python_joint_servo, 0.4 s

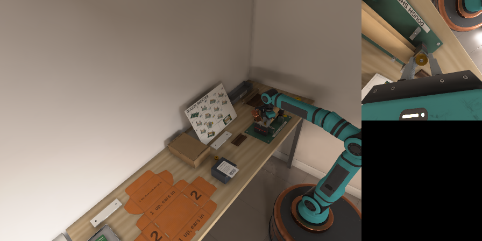R joints 34 -12 109 0 83 -72, 455 -261 125, 0 0 -100, -61 79 0, 33. Base. Camera 349 1047 1269, 39 -66 -64, -90 -41 -13
arm.servo_j([0.587, -0.209, 1.901, 0.002, 1.448, -1.249])
arm.gripper.move(0.033)
base.move(0.000, 0.000, 0.000)

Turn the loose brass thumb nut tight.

arm.servo_j([0.588, -0.208, 1.900, 0.004, 1.450, -1.112])
arm.gripper.move(0.019)
